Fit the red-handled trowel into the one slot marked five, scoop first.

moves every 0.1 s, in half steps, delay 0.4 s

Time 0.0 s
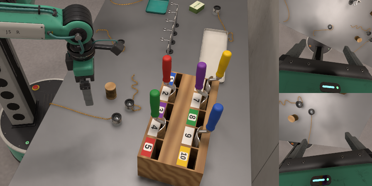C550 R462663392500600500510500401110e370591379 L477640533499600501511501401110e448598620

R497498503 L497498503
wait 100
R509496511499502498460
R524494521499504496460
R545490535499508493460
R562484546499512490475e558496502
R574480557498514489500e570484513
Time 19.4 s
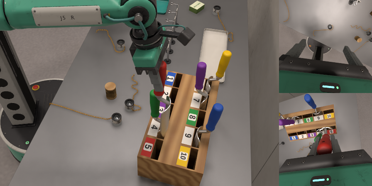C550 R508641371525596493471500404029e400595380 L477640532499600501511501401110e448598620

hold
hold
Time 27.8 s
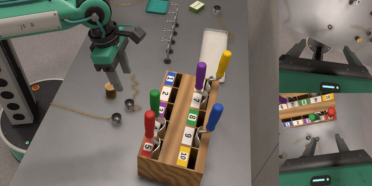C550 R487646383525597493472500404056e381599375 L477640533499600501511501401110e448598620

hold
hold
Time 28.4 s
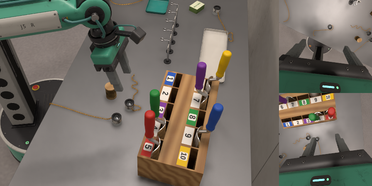C550 R487646383525597493472500404056e381599375 L477640533499600501511501401110e448598620

hold
hold
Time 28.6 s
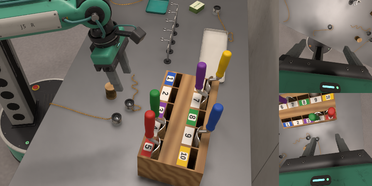C550 R487646383525597493472500404056e381600375 L477640533499600501511501401110e448598620

hold
hold
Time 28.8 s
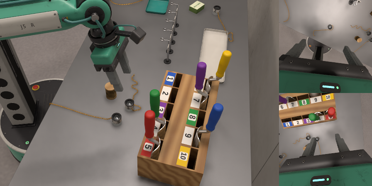C550 R487646383525597493472500404056e381600375 L477640533499600501511501401110e448598620

hold
hold
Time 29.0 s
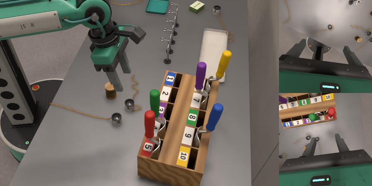C550 R487646383525597493472500404056e381600375 L477640533499600501511501401110e448598620

hold
hold
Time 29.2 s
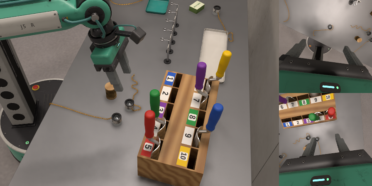C550 R487646383525597493472500404056e381599375 L477640533499600501511501401110e448598620

hold
hold
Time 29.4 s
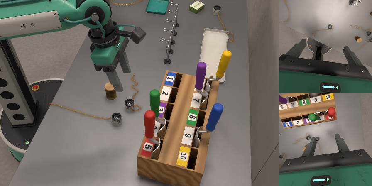C550 R487646383525597493472500404056e381599375 L477640533499600501511501401110e448598620

hold
hold
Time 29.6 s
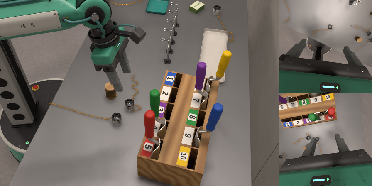C550 R487646383525597493472500404056e381599375 L477640533499600501511501401110e448598620

hold
hold
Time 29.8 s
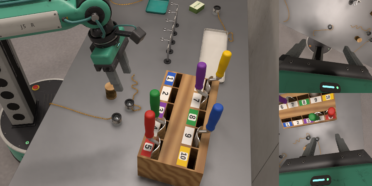C550 R487646383525597493472500404056e381599375 L477640533499600501511501401110e448598620

hold
hold
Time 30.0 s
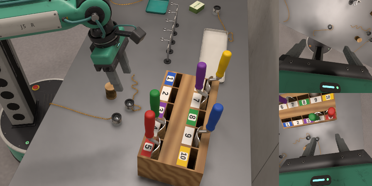C550 R487646383525597493472500404056e381599375 L477640533499600501511501401110e448598620

hold
hold
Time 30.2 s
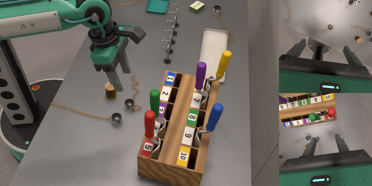C550 R487646383525597493472500404056e381599375 L477640533499600501511501401110e448598620

hold
hold
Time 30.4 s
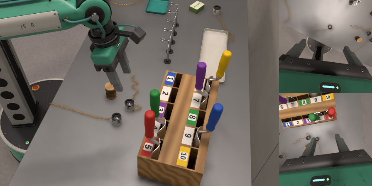C550 R487646383525597493472500404056e381599375 L477640533499600501511501401110e448598620

hold
hold
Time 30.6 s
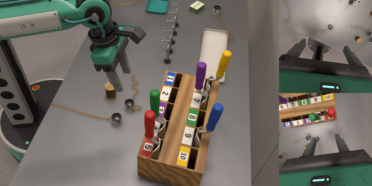C550 R487646383525597493472500404056e381599375 L477640533499600501511501401110e448598620

hold
hold
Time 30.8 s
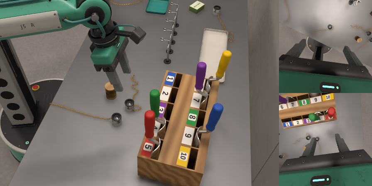C550 R487646383525597493472500404056e381599375 L477640533499600501511501401110e448598620

done
